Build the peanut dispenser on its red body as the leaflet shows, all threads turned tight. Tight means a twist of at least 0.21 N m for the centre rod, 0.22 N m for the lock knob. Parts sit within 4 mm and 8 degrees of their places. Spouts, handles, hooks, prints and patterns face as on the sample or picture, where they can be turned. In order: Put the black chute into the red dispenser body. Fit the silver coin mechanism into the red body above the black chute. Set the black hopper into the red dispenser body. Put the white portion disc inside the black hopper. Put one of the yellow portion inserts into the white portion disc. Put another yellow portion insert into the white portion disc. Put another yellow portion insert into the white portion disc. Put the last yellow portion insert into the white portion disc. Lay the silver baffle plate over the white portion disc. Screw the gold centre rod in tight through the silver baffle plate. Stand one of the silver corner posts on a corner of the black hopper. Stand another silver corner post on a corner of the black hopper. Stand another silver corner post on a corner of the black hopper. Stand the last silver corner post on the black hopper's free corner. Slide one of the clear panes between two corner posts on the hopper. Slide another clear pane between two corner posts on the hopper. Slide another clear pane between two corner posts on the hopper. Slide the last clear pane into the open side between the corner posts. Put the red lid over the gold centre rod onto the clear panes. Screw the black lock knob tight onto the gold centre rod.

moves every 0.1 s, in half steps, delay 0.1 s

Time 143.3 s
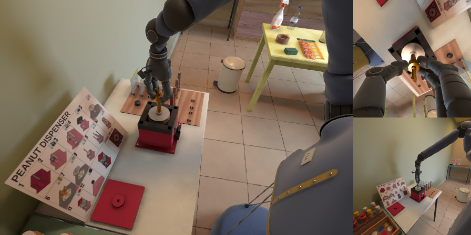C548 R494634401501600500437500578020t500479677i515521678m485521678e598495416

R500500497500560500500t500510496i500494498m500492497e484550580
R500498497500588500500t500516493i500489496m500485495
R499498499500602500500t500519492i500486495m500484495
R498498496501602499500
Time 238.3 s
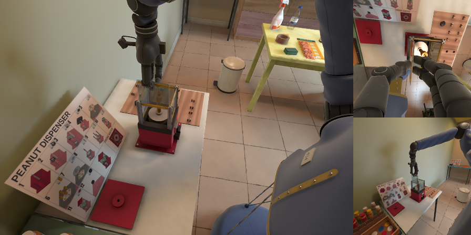C548 R490606387503600507518492598000t500488676i515510678m485509678e594497417

R503572494500500503500
R500574494
R500566497
R503554497e478524518
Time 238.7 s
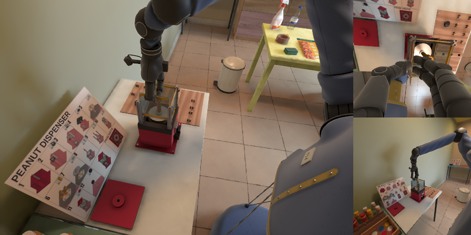C548 R491621387501600508518492598000t500488676i515510678m485509678e590503424

R503536497
R503520497
R500508497
R500500497
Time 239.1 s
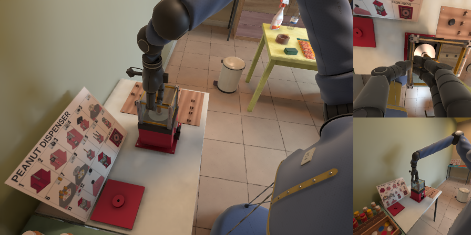C548 R491631387500600508518492598000t500488676i515510678m485509678e587507427

hold
hold
R500498497500502500500t500506498i500496499m500495499
R500496497500504500500t500502499i500499499m500498499
Rt500499500i500501500m500501500
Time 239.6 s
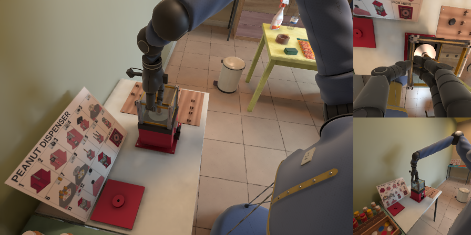C548 R491631387500600507519493598000t500488676i515510678m485509679e587507427

R503492497t500498500i500502500m500502500
R503478497t500497500i500503500m500503500
R500464492500498500500t500496500i500504500m500504500
R487460467t500492500i500508500m500509500
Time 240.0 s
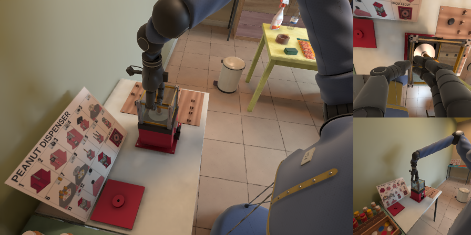C548 R491628387500600507520493598004t500486677i515513678m485512679e588507427

R474464439500498500500
R467476427
R467484427
R476490446i500501500
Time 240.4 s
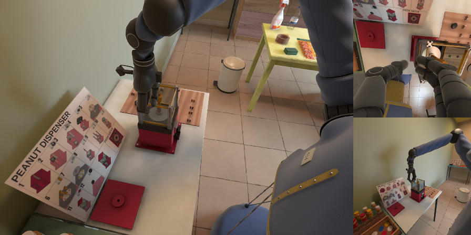C548 R484622373500600507518493598019t500478677i515520678m485520679e582505416

R487494467m500501499
R496496483
hold
hold
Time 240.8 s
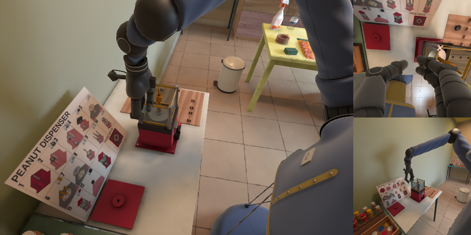C548 R482621369500600507518493598019t500478677i515520678m485520678e580505413

hold
Rt500496501i500504501m500503501
Rt500480506i500520506m500520506
Rt500459507i500545506m500539506
Rt500444501i500552502m500558501
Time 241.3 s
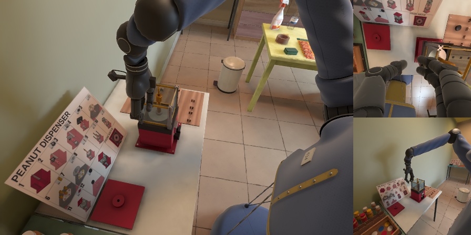C548 R482621369500600507518493598040t500468680i515530682m485531681e580505413

Rt500449495i500551495m500553495
Rt500469494
Rt500484495i500518495
Rt500492497
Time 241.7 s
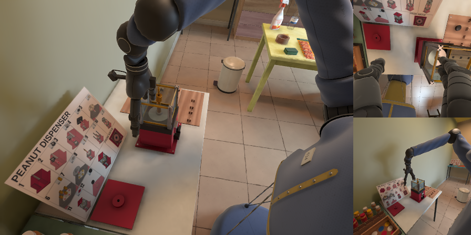C548 R482621369500600507518493598148t500414679i515583681m485586680e580505413

hold
R498498493t500507500i500493500m500492500
R495498485t500513500i500489500m500488500
R489500471i500489500e483502477
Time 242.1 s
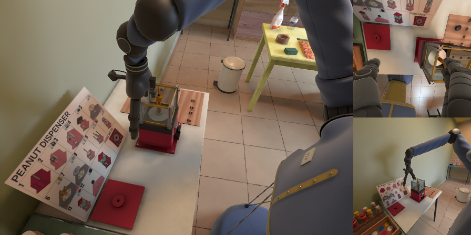C548 R482621368500600507518493598152t500408677i515588679m485589679e580505413

R482504454t500509499i500490499m500490499
R476514443t500507499i500490499m500490499
R473524438497500500500t500507500i500490500m500489500
R475534442t500507500i500489500m500488500
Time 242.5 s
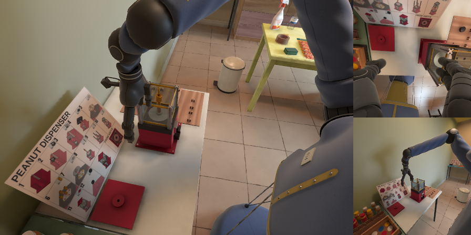C548 R478623360501600507518493598127t500423677i515573678m485573678e575506407

R476544446t500507500i500488500m500488500
R481552450499500501500t500507500i500489500m500488500
R484558455497500500500t500508500i500489500m500488500
R484560461t500508500i500488500m500488500
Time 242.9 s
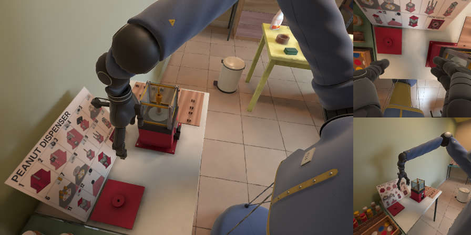C548 R473634347501600506518494598103t500433677i515559678m485558678e563514401

R484564464t500509500i500488498m500488496
R487564464499500501500t500509500i500488493m500488491
R487564464496500502500t500509500i500488487m500490490
R487562464t500509500i500494492
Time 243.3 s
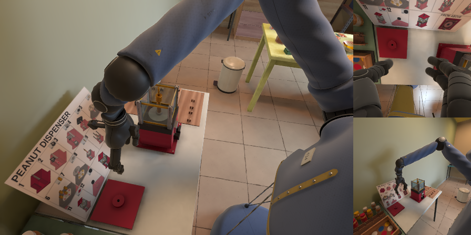C548 R470646341501600504518495598081t500442677i515546676m485544674e556521399

R485562462t500511495i500496493m500497494e461542481
R484560461499502501500t500512490e462542476
R484560461t500510490m500499498
R484560461499500501500t500503502i500498499m500498499
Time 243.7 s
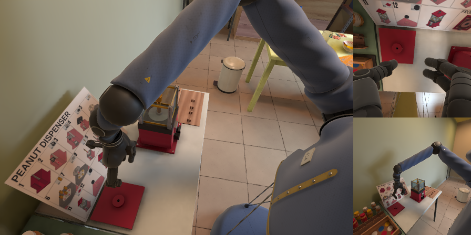C548 R466660333501600503519497598060t500455672i515538666m485537665e547529395

R484560458497500500500t500498503i500500499m500501500
R483556460t500502496
R484554461499500501500t500502496i500499500m500499500
R487548464t500502495i500501500m500501500
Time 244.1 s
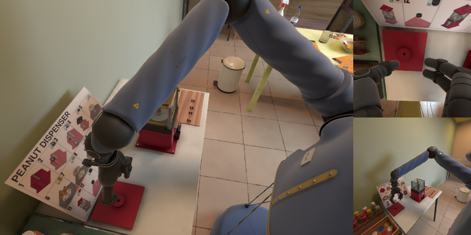C548 R462673325502600501519498598056t500458670i515537664m485537665e539539390

R490542472497500503500t500500498
R494536483t500500497m500501500
R497532492
R501526496500500500500t500501498
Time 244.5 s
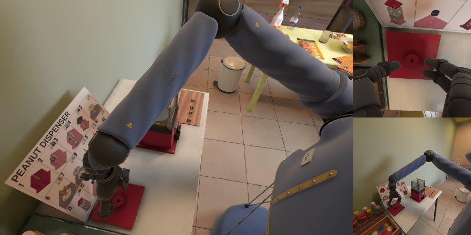C548 R460683319501600500519500598054t500461665i515537664m485538665e534547386

R501518499
R500510500
hold
R503498500
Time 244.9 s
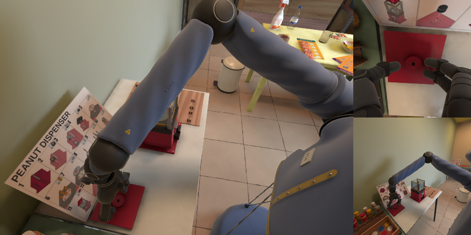C548 R459688318501600500519500598054t500461663i515538664m485538665e533550386

hold
hold
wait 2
R501498501
hold
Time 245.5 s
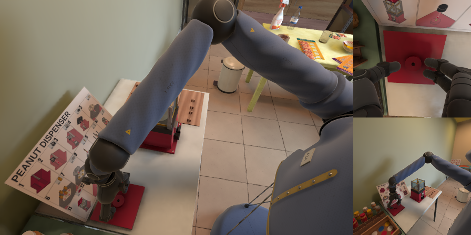C548 R459688318501600500519500598054t500461663i515538664m485538665e533550386

R501498501
hold
hold
R501512499t500502497i500496495m500496495
R503526497t500504495i500495495m500495495
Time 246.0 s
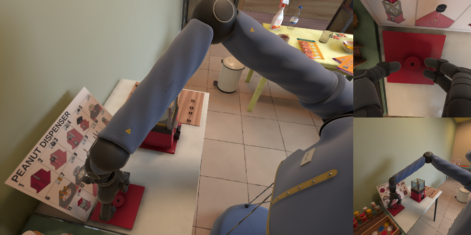C548 R459688319501600500519500598054t500461663i515538664m485538665e533550386

R504530498t500504496i500495496m500495496
R503526500i500496499m500496499
R501514499i500495500m500495500
Rt500501500m500495500
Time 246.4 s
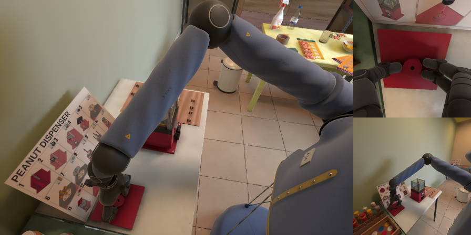C548 R460694319501600500519500598044t500466658i515532660m485532660e531554386

Rt500502500i500495500m500495500
Ri500495500m500495500
Rt500506500m500495500
Ri500501500m500501500
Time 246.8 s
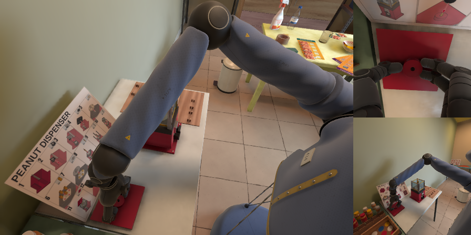C548 R460695319501600500519500598037t500467658i515527660m485527660e531554386

Rt500503500i500499500m500499500
Rt500506497i500495498m500495498
Rt500509495i500490496m500490496
Rt500510495i500490496m500490496
Rt500511495i500490496m500489496
Rt500511496
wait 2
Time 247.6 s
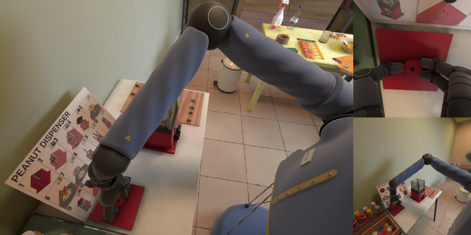C548 R460695319501600500519500598033t500470658i515525659m485526660e531554386

R503480500
R503460503
R508432518
R516412533
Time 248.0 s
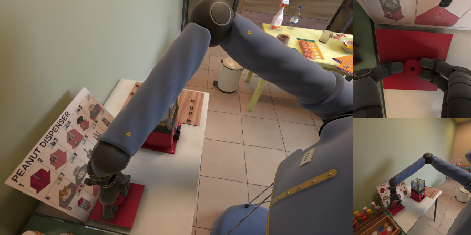C548 R460690319501600500519500598033t500470658i515525660m485526660e532552387

R519402544e541436535
R521398549e547432535
R522396550
R522396550
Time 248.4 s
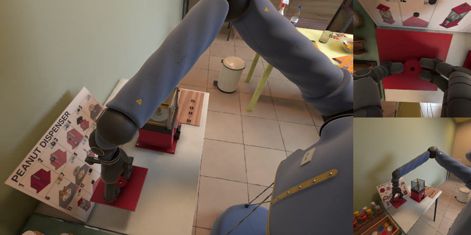C548 R464667330500600500519500598033t500470658i515525660m485526660e544534396

R522398550
R522398553
R525402555
R528406561
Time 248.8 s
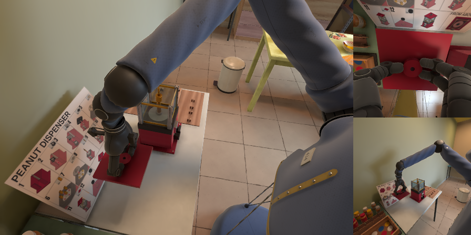C548 R469646342500600500519500598033t500470658i515525660m485526660e556522405

R529410567
R530416571
R530420574e562458530
R532424578e564460528
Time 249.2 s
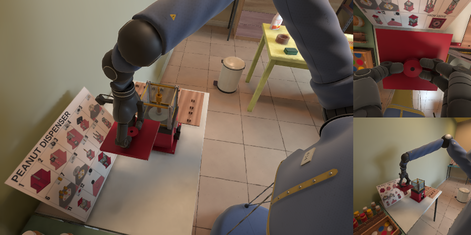C548 R475631355500600500519500598033t500470658i515525660m485526660e567514411

R535426580501502499500e564462528
R535430580
R537440587
R540452593
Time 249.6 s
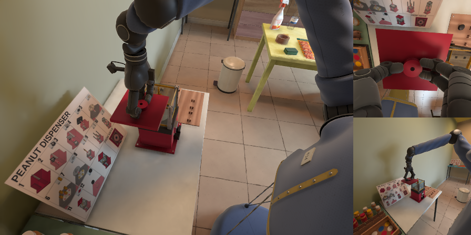C548 R483615376500600500520500598033t500470658i515525660m485526660e586504421

R540468599
R540482599
R537496585
R530502568e522520553
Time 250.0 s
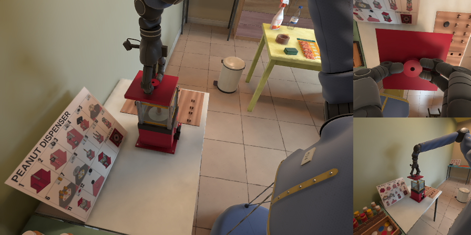C548 R490611394500600500520500598033t500470658i515525660m485526660e596503429

R519516539e502528545
R508530515
R501530499
R500522497
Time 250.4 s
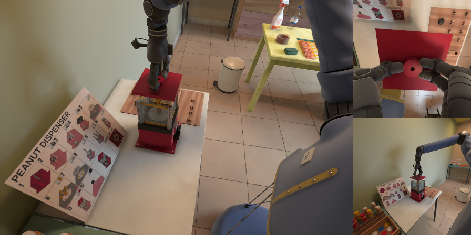C548 R494616402501600500520500598033t500470658i515525660m485526660e599507438

R501510496
R503502497
hold
hold
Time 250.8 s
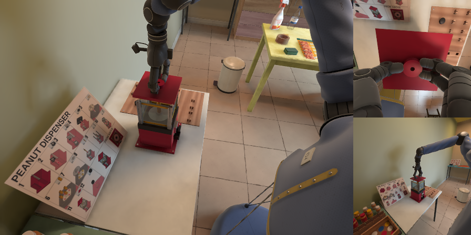C548 R494619402501600500520500598033t500470658i515525660m485526660e598508439

hold
hold
hold
R500494494
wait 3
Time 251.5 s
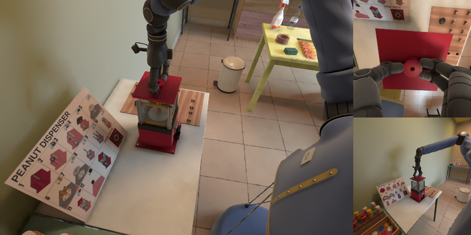C548 R494619402501600500520500598033t500470658i515525660m485526660e598508439

R501498499
R501502499501500499500
R501506499
R500506497
R501506496
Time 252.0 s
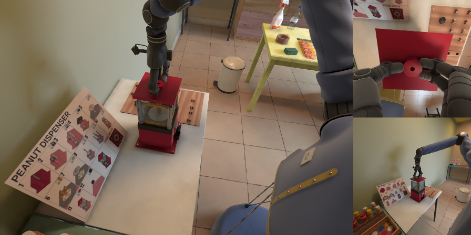C548 R494621402501600501520499598033t500470658i515525660m485526660e597509439

R503506497
R503506497
R500506497
R500506497
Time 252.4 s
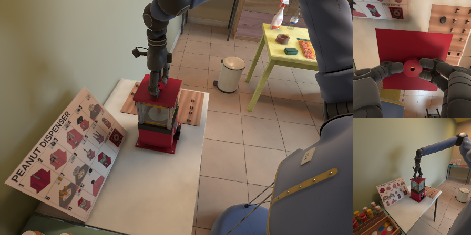C548 R494623402501600501520499598033t500470658i515525660m485526660e596510440

R501506496
R503506497
R501504499
R500506497
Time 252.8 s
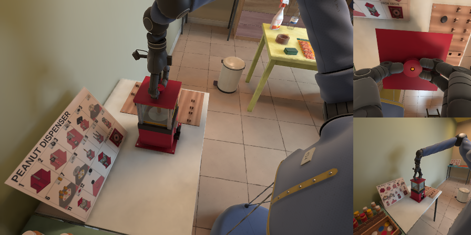C548 R494625402501600501520499598033t500470658i515525660m485526660e595511441

R501506496
R501506496
R500504497
R500502497
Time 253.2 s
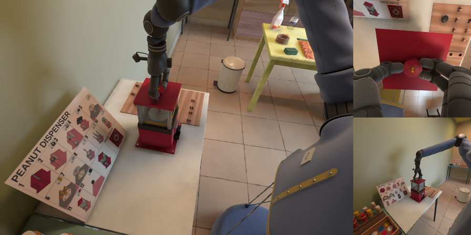C548 R494628402501600501520499598033t500470658i515525660m485526660e595512441

hold
R503496497
hold
hold
R500498497500502500500t500506498i500495499m500494498
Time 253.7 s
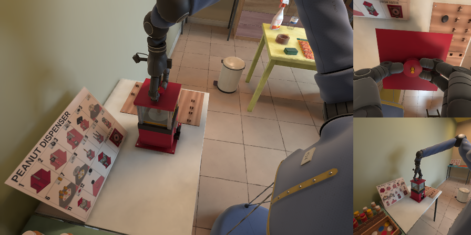C548 R494628402501600501520499598033t500470658i515525660m485526660e594512442

R500498497500504500500t500501500i500499500m500499500
R501496496t500498500i500502500m500501500
R503492497t500497500i500503500m500503500
R501474499t500496500i500504500m500504500
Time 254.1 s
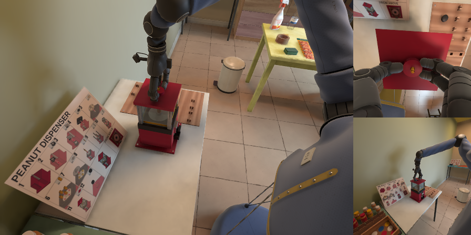C548 R494628402501600501522499598036t500468659i515527660m485527660e594512442

R497458503t500495501i500507500m500507500
R481456526500506500500t500497500
R463468556500512500500t500499500
R448490577500520500500e473512494
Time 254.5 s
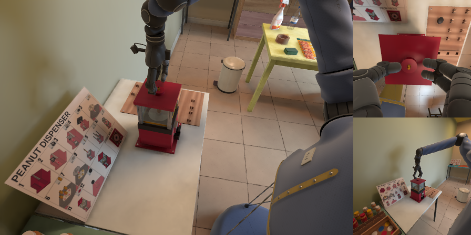C548 R491620406501600500525499597047t500464659i515533660m485533660e596510440

R442512588503524500500
R442528588503524500500
R443540586501526501500
R448556577503526503500e451566533
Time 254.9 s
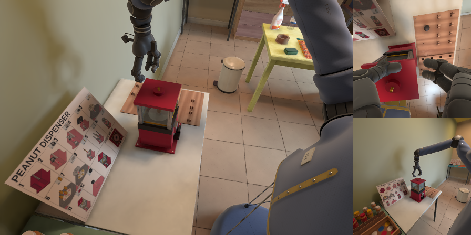C548 R479624425502600500541499591047t500464659i515534660m485534660e589514440

R454570572503526503500e450580546
R462584560501526501500
R468592547501526501500
R475602537503526503500
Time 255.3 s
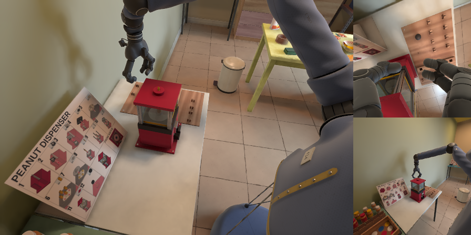C548 R469640440502600500558499582047t500464659i515534660m485534660e579528447

R477604531503526503500
R482606529501524501500
R480606528500524503500e469590537
R480606528500524503500e471602541
